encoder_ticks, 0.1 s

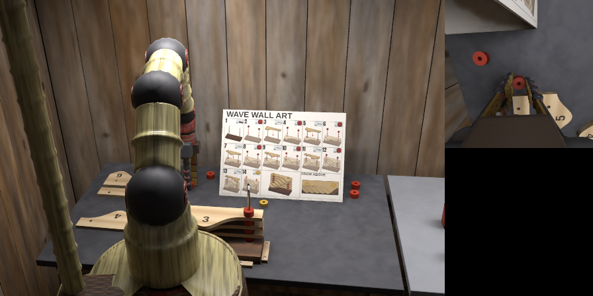R joints 1 46 31 61 0 41 100, 733 -12 24, 0 -1 -100, -98 19 0, 27. Torso joints 291. Camera -888 -145 1015, 88 1 -47, -2 -100 -4
2059,2574,2396,2747,2044,2516,3191,27,291

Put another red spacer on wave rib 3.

2058,2514,2411,2797,2044,2512,3192,16,291
